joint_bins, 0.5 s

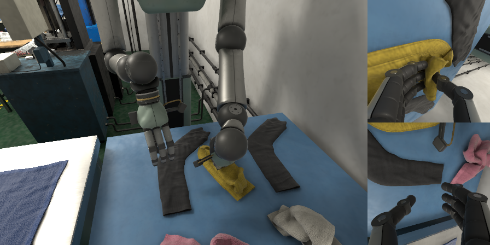R joints 1 2 -14 110 -9 -88 15, 525 -127 981, 37 6 -93, 92 14 37, 50, tips 0 -35 145, 23 32 146, 0 33 147, -23 33 146. L joints 37 -13 -11 34 -5 -110 33, 478 74 878, -58 16 -80, -81 -21 55, 10, tips 0 14 146, 23 -11 146, 0 -14 147, -23 -12 147. Torso joints 936. Base. Camera 898 -130 1378, -77 15 -62, 21 98 -2

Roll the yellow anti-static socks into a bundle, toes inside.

128 128 128 128 128 128 128 101 128 128 128 128 128 128 128 128 128 128 128 128 153 124 133 78 135 146 126 0 128 128 128 128 128 128 128 128 128 128 128 128 128 128 128 128
